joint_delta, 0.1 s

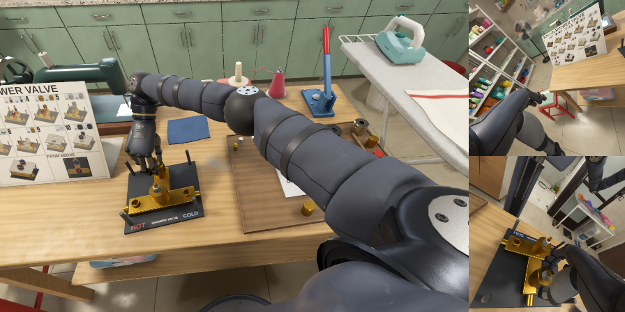R joints 79 4 -87 36 116 -97 -112, 573 -35 87, 0 0 -100, -80 59 0, 34, tips 15 22 124, 24 71 125, 7 70 126, -10 40 66, -22 39 59. L joints -37 62 86 133 85 -105 23, 291 466 313, 0 0 -100, -98 -18 0, 96, tips 15 12 123, 21 -106 124, 4 -106 125, -13 -107 122, -28 -104 102. Torso joints 647. Base. Head -30 50. Camera 117 -38 594, 56 -32 -77, -50 -87 0

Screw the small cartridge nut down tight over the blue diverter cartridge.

R503546484572531564585483t502519495i499491498m499492496r500500497l501500498 L500500501501501499501500t500500500 B500500500
